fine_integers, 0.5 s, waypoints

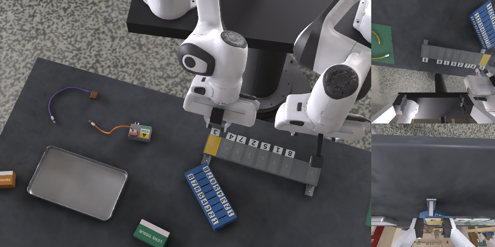R 567 -128 59, 50 -6 -87, 12 99 0, 28. L 641 115 267, 0 0 -100, 0 -100 0, 80. Camera 1197 -73 1573, -38 -9 -92, -16 99 -3
56678,-12757,5856,1564,26127,-421,2772,64060,11515,26748,31415,-15,-2,8000

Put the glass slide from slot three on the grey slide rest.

53351,-12347,11692,1560,26141,-424,2772,64075,11515,26742,31416,-12,-1,8000
